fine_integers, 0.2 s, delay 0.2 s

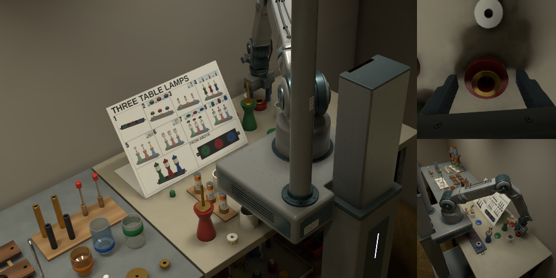R 541 -281 805, 1 1 -100, -1 -100 -1, 76. Base. Camera -784 909 1899, 67 -47 -57, -62 -78 -7
54118,-28094,80504,-31306,94,-97,7625,0,0,0

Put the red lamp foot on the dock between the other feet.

54122,-28110,81487,-31305,96,-99,4502,-2,0,-1
